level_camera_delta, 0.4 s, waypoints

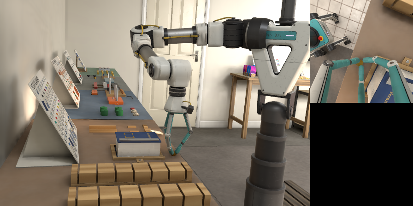R 89 398 1146, 0 100 0, -100 0 -2, 12, tips 0 -11 200, 10 5 200, -13 8 200. Base. Camera 1222, 1 19 98, 100 -6 0

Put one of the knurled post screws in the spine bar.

R506504477500499500488t500499502i499500499m512492499 B500500500
